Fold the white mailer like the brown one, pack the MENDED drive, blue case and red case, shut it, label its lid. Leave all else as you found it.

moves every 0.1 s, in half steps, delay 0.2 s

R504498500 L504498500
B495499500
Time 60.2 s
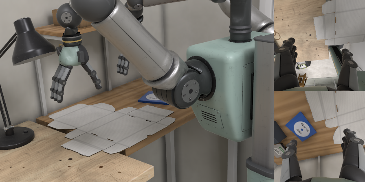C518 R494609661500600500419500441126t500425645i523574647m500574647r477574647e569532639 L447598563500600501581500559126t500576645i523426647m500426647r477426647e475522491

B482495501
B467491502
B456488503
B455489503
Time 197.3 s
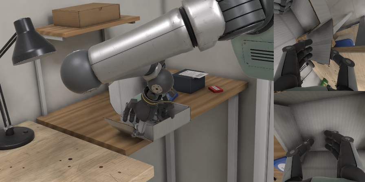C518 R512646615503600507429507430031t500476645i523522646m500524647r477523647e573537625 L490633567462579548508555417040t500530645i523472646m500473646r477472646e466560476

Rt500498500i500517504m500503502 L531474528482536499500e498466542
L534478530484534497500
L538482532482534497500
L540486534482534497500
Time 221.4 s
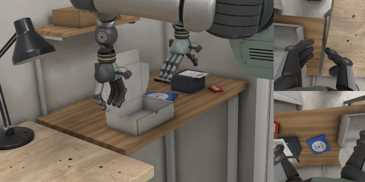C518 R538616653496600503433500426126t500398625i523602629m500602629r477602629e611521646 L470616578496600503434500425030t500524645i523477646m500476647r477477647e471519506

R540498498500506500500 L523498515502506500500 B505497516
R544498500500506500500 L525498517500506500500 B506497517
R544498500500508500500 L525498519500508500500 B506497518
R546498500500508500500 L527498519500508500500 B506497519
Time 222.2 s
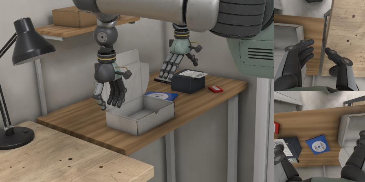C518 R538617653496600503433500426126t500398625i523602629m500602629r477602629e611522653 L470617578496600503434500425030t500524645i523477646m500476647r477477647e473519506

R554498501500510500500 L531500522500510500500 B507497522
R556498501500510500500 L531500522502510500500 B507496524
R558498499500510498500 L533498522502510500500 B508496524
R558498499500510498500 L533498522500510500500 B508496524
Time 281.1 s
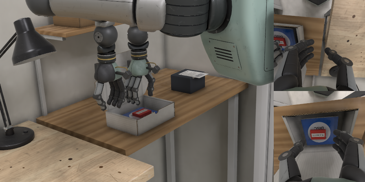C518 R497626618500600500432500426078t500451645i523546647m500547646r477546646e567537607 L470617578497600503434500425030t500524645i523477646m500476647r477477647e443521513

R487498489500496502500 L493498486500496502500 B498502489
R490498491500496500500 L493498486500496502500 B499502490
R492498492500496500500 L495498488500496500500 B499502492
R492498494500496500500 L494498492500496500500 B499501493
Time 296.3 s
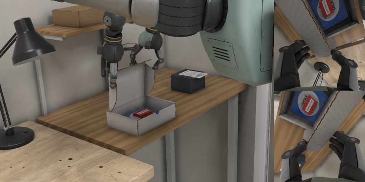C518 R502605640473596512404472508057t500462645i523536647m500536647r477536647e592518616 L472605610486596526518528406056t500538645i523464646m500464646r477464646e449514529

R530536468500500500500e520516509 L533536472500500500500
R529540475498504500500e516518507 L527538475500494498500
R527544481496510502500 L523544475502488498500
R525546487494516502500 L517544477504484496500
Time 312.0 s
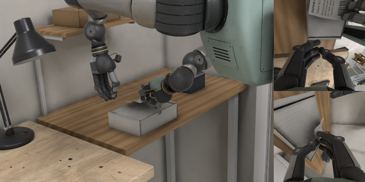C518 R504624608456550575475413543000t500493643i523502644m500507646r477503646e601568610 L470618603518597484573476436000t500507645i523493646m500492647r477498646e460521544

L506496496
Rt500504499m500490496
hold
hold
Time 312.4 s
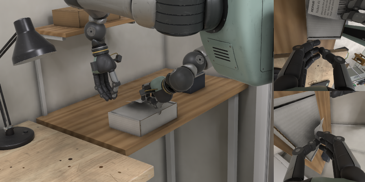C518 R504624608456550575475413543000t500493643i523502644m500507646r477503646e602568610 L471618603518597484573476436000t500507645i523493646m500492647r477498646e460520544

L534504534
L566510569
L582514584
L576518580
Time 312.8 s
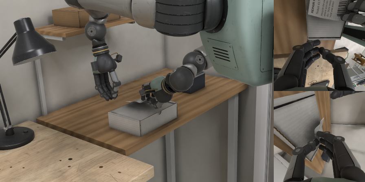C518 R504624608456550575475413543000t500492644i523502644m500506646r477503646e602568610 L473618605518597484573476436000t500507645i523493646m500492647r477498646e462521547

L567540561e617550564
L554560537e598560545
L531558514e565554523
L512540499e531536510
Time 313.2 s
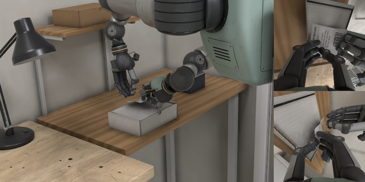C518 R505624608456550575475413543000t500492644i523502644m500506646r477503646e602568610 L488624622518597483573475436000t500507645i523493646m500492647r477498646e486529563

L500520494e510518503
L500514492500498500500t500497498m500501500
Rt500507497i500499500r500495498
Lt500497498m500499501
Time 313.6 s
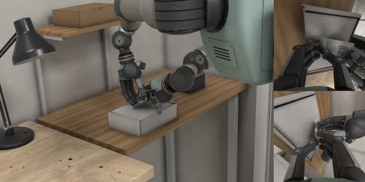C518 R504624608456550575475413543000t500491644i523502644m500505646r477505646e602568610 L492632625518597484573476436000t500508645i523493646m500495646r477498645e494536566

hold
Lm500498501
Rt500506498m500494497r500496499
Rt500502499m500498499r500499500 Lt500497498
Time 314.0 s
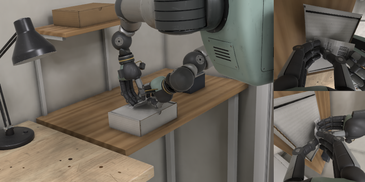C518 R504624608456550575475413543000t500491644i523501644m500505646r477505646e602568610 L492632625518597484573476437000t500509645i523494646m500495645r477499645e494536566

Rt500499500i500501500m500501500r500501500
Lt500498499
Rt500499500i500502500m500501500r500501500 Lt500498499m500497502
Rt500499500i500502500m500501500r500501500
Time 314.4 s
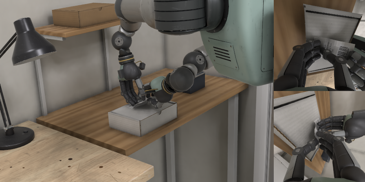C518 R504624608456550575475413543000t500490645i523501644m500505646r477506647e602568610 L492632625518597484573476437000t500509644i523495646m500495645r477499645e494537566

Rt500496500i500504500m500503500r500503500
Rt500492500i500510501m500508500r500508500
Rt500487500i500514502m500512500r500511500
Rt500485500i500514502m500511501r500511500 Lt500498499i500498501
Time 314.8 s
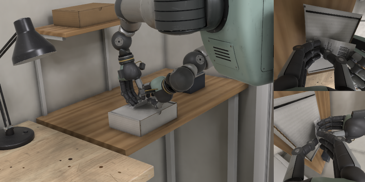C518 R504624608456550575475413543000t500489645i523503644m500507646r477507647e602568610 L492633625518597484573476437000t500510644i523495645m500495645r477499645e494537566

Rt500487499 Lm500496502
Rt500490499m500504500
R504498494
R521498479t500497500i500501500
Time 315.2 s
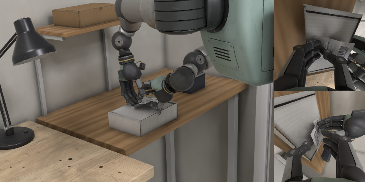C518 R504624608456550575475413543025t500475645i523517646m500518647r477518647e602568610 L492633625518597484573476437000t500510644i523496645m500495645r477498645e494537566

R540498462t500500501i500501500
R556492453t500505501
R566484455t500507501 L503506488
R578470458t500507500 L511506479500506502500t500499499m500496502
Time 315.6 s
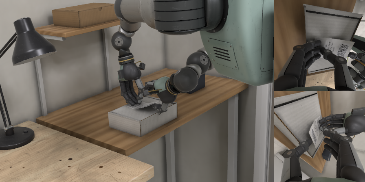C518 R509624604456550575475413543032t500470644i523519646m500520646r477520647e604569611 L492633625519597484573476437000t500510644i523496645m500496645r477498645e494537566

R582458462498500498500t500505500 L521506471502510504500
R571456474488498493500 L524506465502512504500t500499499
R557458485477494485500t500502500 L524506463502512502500m500497501
R550460496473492483500 L524506467502510502500t500498499
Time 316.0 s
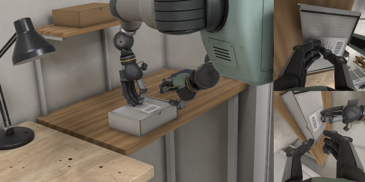C518 R525618596456551574474414544026t500476645i523520646m500520646r477520647e613570613 L494633623517597485572477434000t500510644i523495645m500494645r477498645e489534564

R544464500475492483500 L524506469502510502500t500492496i500502499m500501500r500503499
R528476503483496489500 L524506469502512504500t500482490i500507497m500507497r500508496
R510490501 L522506467502510504500t500477486i500511495m500511495r500511494
L522504469504510504500t500485491i500506497m500507497r500506497
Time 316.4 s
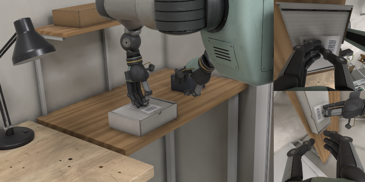C518 R536610594460569561462427557024t500478645i523520646m500520646r477520647e637588600 L499633618514598486567481428000t500508643i523495645m500493645r477498645e480532560

R498500500 L522504469506510504500t500494497i500499501m500505499r500499501
L522506469506510504500t500502501i500493504m500503501r500493504
L524506467504510504500t500507503i500491505m500500502r500491505
L526504467504510504500t500506502i500493503r500493503
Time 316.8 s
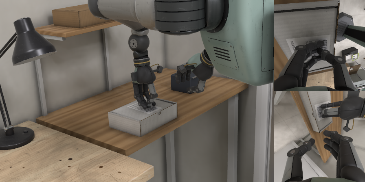C518 R537609594461571559461429559024t500478645i523520646m500520646r477520647e639591597 L504633613509599489562486423000t500502640i523503642m500490645r477506642e475531557

L522500469506510506500i500496501e490490495
L515480477508514506500t500494496i500502498m500503499r500502498
L505456486512516507500t500483490i500509495m500510496r500509495
L502456494510512505500t500475485i500513494m500515493r500513493
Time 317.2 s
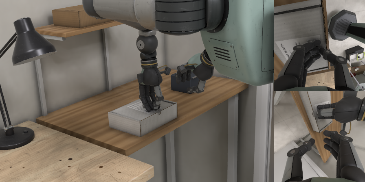C518 R537609594461571559461429559024t500478645i523520646m500520646r477520647e639591597 L509633607505600493556491418000t500508643i523495646m500491646r477498646e472530555

L500476494506506504500t500510504i500496503m500495502r500495503
L500492496t500512505i500495504m500499501r500491505
Lt500511505
Lm500502500
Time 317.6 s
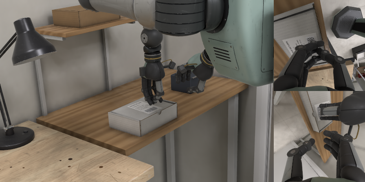C518 R537609594461571559461429559024t500478645i523520646m500520646r477520647e639591597 L509626606500600499550499413000t500501639i523503642m500489647r477507641e469524553

L500500498m500503500
Lt500500501m500504500
Lt500499501
Lm500503500
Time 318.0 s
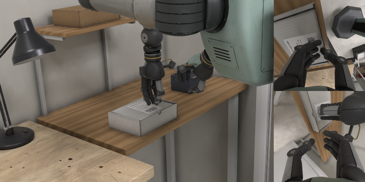C518 R537609594461571559461429559024t500478645i523520646m500520646r477520647e639591597 L509626606500600499550499413003t500511644i523497646m500490647r477497647e469524553

R498500496 L498498496t500497501
Lt500496500
R500500496 Lt500498499i500501500m500502499r500501499
Lt500487493i500506497m500509496r500507497
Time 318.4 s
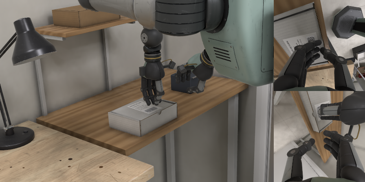C518 R537609594461571559461429559024t500478645i523520646m500520646r477520647e639591597 L509626606500600499550499413000t500510645i523497646m500494647r477496647e469524552

Lt500477487i500512495m500515493r500512494
R502498498t500497500i500503500m500503500r500503500 L501486488500506502500t500479488i500509495m500513494r500509495
R502496496t500494500i500507500m500507500r500507500 L500454460502518506500t500501497i500489502m500496499r500489502
R502492496t500490500i500510500m500510500r500510500 L493436430506528510500t500530502i500469505m500481500r500469505
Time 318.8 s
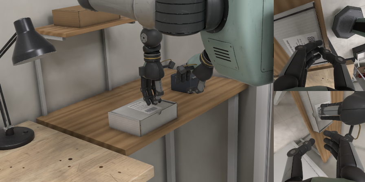C518 R537609594461571559461429559024t500478645i523520646m500520646r477520647e638591597 L509626606500600499550499413000t500505643i523502644m500493647r477502644e469524552

R502492494t500488500i500511500m500511500r500511500 L475448405506530510500t500538504i500455505m500467500r500455505e451446446
R502492492t500488500i500512500m500512500r500512500 L460464390506530510500t500534503i500465502m500470500r500465502e451438436
R502494494t500487500i500512500m500512500r500512500 L456474386504530510500t500525501i500476500m500478499r500476500e450450430
R502494496t500488500i500511500m500511500r500511500 L458476388504530510500t500514499i500489499m500490499r500489499e450468426
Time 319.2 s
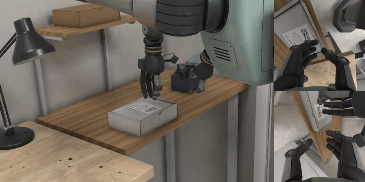C518 R537608594461571559461429559041t500470645i523529647m500529646r477529647e638591597 L507616593494600503533505406026t500521644i523481647m500478648r477481647e461515545

R504494498 L463476394504528510500m500496499e452480424
R504494498t500495500 L469478409502522508500e463484434
L483488447500512504500t500501500
L495494480
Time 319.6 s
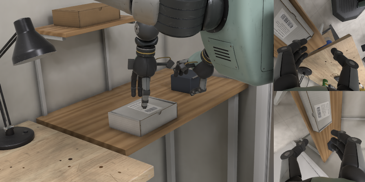C518 R537607593461571559461429559066t500458645i523541647m500541647r477541647e638591597 L498610569488599510511512401069t500544645i523458647m500457647r477458647e451507528

L500498496498502502500
hold
L502498500500500500500
hold
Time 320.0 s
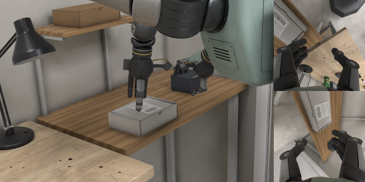C518 R538607593461571559461429559069t500456645i523542647m500542646r477543647e638592597 L495609562487598511505512401071t500545645i523457647m500457647r477457647e448506523

hold
hold
hold
hold
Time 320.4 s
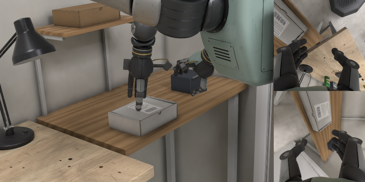C518 R538607593461571559461429559069t500456645i523542647m500542646r477543647e638591597 L495609562487598511505512401071t500545645i523457647m500457647r477457647e448505522

hold
hold
hold
hold
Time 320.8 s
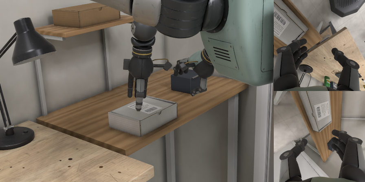C518 R538607593461571559461429559069t500456645i523542647m500542646r477543647e638591597 L495609563487598511505512401071t500545645i523457647m500457647r477457647e448506523

hold
R502498498
hold
hold
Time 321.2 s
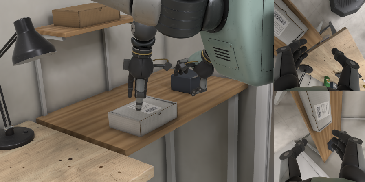C518 R538607593461571559461429559069t500456645i523542647m500542646r477543647e638591597 L495609563487598511505512401071t500545645i523457647m500457647r477457647e448506523

hold
hold
hold
hold
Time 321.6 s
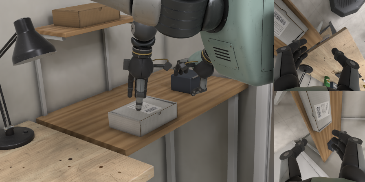C518 R538607593461571559461429559069t500456645i523542647m500542646r477543647e638591597 L495609563487598511505512401071t500545645i523457647m500457647r477457647e448506523

done
